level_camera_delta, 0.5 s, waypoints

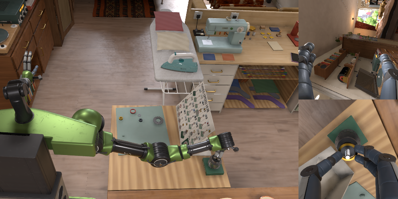R 490 1306 861, 0 100 0, -46 0 -89, 23, tips 0 -20 145, 12 20 147, -12 20 147. L -628 1027 1281, 3 -32 95, 1 95 32, 126, tips 0 75 145, 12 -74 147, -12 -74 147. Base. Camera 2203, 5 71 70, 100 -7 0

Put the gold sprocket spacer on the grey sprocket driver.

R499503500505500496485t500504500i500497499m500496499 L500500500500500500500 B500500500
